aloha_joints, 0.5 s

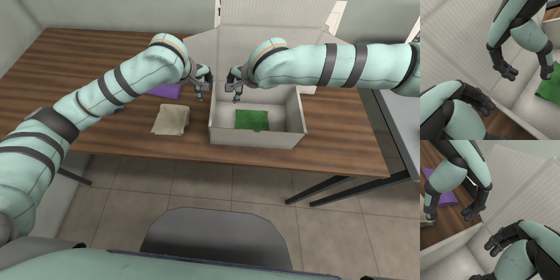R joints 88 46 -81 108 71 -71 97, 512 -19 157, -3 11 -99, 96 29 0, 39, tips 13 14 104, 18 65 105, 3 65 106. L joints 56 39 -42 112 71 -98 81, 511 65 156, -3 -12 -99, -95 30 -1, 40, tips 12 -13 105, 18 -66 105, 3 -66 106. Torso joints 240. Base. Head 6 54. Camera 131 7 566, 47 6 -88, 10 -100 -1
[0.976, 0.678, -0.733, 1.947, 1.239, -1.708, 1.406, 0.50, 0.012, -0.013, 0.105, 0.018, -0.066, 0.105, 0.003, -0.066, 0.106, 1.527, 0.804, -1.409, 1.886, 1.246, -1.247, 1.697, 0.49, 0.013, 0.014, 0.104, 0.018, 0.065, 0.105, 0.003, 0.065, 0.106, 0.240, 0.000, 0.000, 0.000, 0.098, 0.949]

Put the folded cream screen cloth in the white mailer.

[0.822, 0.905, -0.606, 2.023, 1.317, -1.567, 1.210, 0.50, 0.012, -0.013, 0.105, 0.018, -0.066, 0.105, 0.003, -0.066, 0.106, 1.601, 0.526, -1.432, 1.700, 1.258, -1.321, 1.811, 0.48, 0.013, 0.013, 0.104, 0.018, 0.065, 0.105, 0.004, 0.065, 0.106, 0.241, 0.000, 0.000, 0.000, 0.099, 0.948]
